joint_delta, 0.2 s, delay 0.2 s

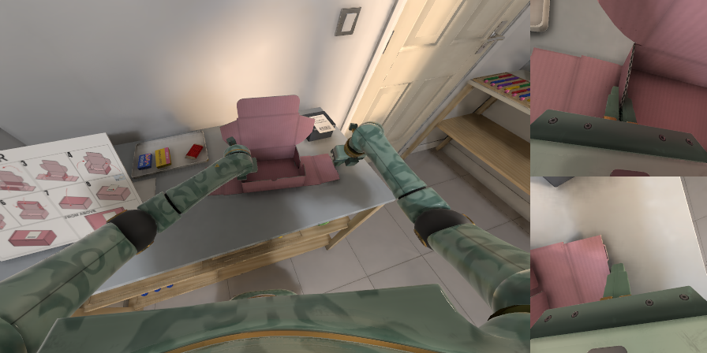R joints 40 30 -24 75 63 -95 38, 584 -336 801, 30 2 -95, 5 -100 0, 0. L joints 49 9 -61 76 41 -91 87, 578 52 798, 51 3 -86, 7 -100 0, 3. Torso joints 330. Base. Camera 141 -5 1356, 58 -4 -81, -8 -100 0

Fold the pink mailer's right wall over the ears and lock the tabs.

R498493495497489509502500 L499498497490501513494498 B500500500
